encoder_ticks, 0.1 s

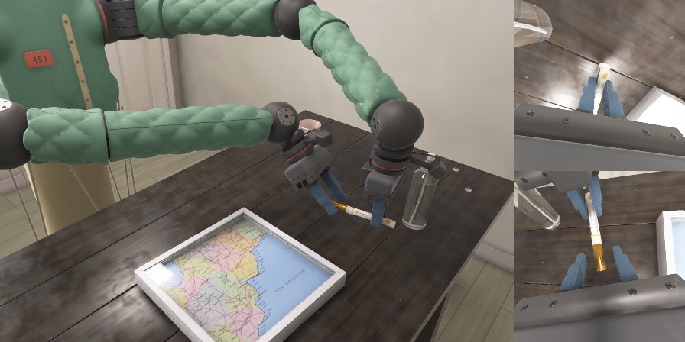R joints 86 1 -95 76 -134 62 -112, 922 313 980, 65 24 -72, 35 -94 0, 42. L joints 97 35 -109 62 -78 79 -134, 1008 345 975, 0 0 -100, 34 -94 0, 14. Torso joints 685. Camera 1365 -247 1494, -67 52 -53, 62 79 0
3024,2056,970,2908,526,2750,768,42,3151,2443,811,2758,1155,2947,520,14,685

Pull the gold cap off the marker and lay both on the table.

3024,2056,970,2908,527,2751,768,4,3151,2443,811,2758,1155,2947,520,0,685
